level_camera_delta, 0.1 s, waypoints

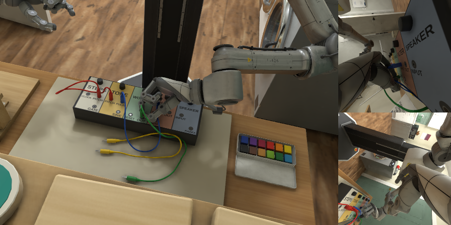R -236 494 685, 84 35 -41, 44 -1 90, 39, tips 13 13 128, 16 89 130, 6 47 80, -11 44 72. L -11 634 498, -73 50 -46, 54 1 -84, 0, tips 18 -42 123, 19 -61 124, 7 -49 68, -11 -46 61. Base. Camera 1466, 7 78 62, 100 -10 0

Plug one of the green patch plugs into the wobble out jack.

R500500500500500500500 L501512501500500499501t503472485i505526482m500500500r500500499
